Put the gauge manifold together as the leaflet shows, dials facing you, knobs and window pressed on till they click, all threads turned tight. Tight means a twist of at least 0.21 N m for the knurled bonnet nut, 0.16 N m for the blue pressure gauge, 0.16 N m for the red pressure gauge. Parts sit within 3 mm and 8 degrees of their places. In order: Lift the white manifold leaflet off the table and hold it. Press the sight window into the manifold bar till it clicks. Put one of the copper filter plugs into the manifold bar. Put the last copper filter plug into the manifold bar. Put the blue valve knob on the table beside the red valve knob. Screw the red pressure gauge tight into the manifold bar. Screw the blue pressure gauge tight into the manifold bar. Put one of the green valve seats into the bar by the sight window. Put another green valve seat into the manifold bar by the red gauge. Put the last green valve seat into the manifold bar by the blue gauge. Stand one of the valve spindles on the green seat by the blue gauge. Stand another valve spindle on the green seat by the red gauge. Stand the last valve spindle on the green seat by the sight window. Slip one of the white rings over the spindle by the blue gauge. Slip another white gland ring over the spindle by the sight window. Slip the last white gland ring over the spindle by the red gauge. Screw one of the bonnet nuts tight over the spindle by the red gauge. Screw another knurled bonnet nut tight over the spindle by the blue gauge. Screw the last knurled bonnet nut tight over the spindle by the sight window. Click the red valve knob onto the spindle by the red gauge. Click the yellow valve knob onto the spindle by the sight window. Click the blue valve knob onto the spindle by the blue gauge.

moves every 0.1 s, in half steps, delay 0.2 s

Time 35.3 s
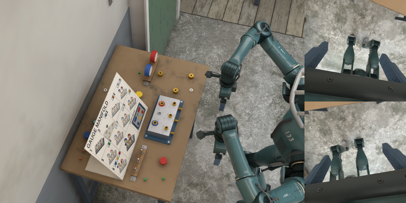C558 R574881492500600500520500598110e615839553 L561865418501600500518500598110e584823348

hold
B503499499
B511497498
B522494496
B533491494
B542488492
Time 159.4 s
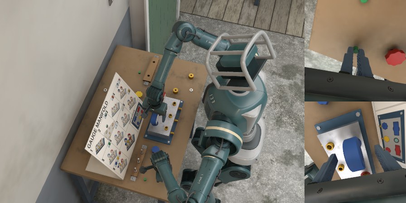C558 R496920491500600500406500535080e530823543 L509941421512599500504500600010e531864356

R480448570500472500500 L509456586499506498500
R475476591500466500460 L511472598500506500500
R474504600499464498460 L513484604500506500500
R474516602500464500460 L513490605502506499500
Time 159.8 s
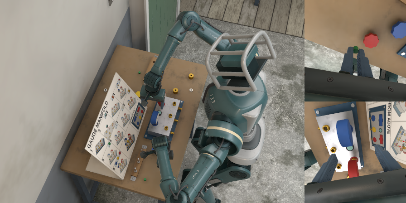C558 R492909505500600500401500516079e535820557 L511932437512599498508501600010e514859366

R474522600500464500460 L513492604502506499500
R474524600500464500467 L513492604502506499500
R473526598500466500500 L511492604502506499500
R473524598501466502500e515542556 L512492602502506499500
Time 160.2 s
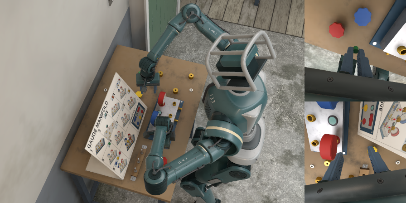C558 R487913527500600499401500489043e537826572 L513930460513599498512501599010e495857389

R473522598503466501500e518550557 L512492602502506499500
R474524600500464500500 L512492602503506501500
R472526601500464500500 L513494604502506499500e484496613
R473528598501466502500 L511500598500506500500
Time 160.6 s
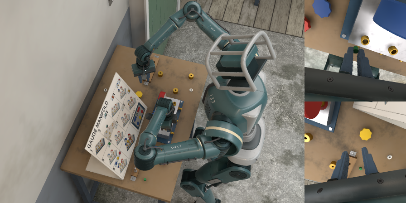C558 R481918548501600499407500464028e541837584 L516928482513599498517500599010e486856414

R474532596501466502500 L509508575500506500500
R475542591500466500500 L506516547
R478560576500468500500 L502512523
R484574557501472502500
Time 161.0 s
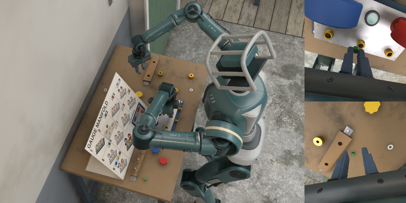C558 R475926570501600499418500442028e543845590 L518930498513599497520501598010e485857432

R492570530501484502500
R497556510501494502500 L499500498
R497532499
hold
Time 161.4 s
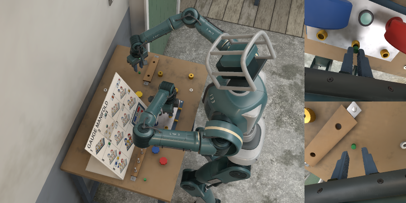C558 R473940578501600499427500432028e541855590 L518930499513599497520500598010e485858432

hold
hold
hold
L500504500
L500508500
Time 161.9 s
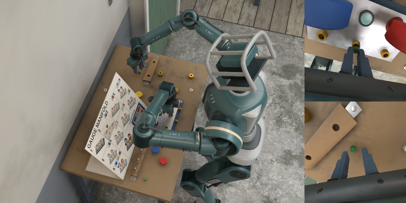C558 R473941577500600500427500432028e540856590 L518930499513599497520500598010e485858432

L500512500
L500512500
L500510500
L500508500
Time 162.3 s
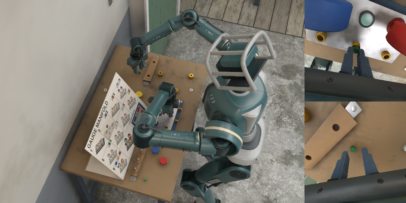C558 R473941577500600500427500432028e540856590 L518932499513599497520500598010e485859433

hold
hold
hold
R507506502
R510510503
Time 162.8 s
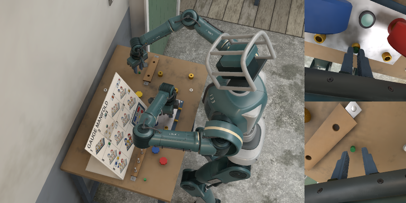C558 R473941577500600500427500432028e540856590 L518933499513599497520500598010e485860433

R507518502e504512505
R503524501e501522504
R500520500e501520502
R500510500
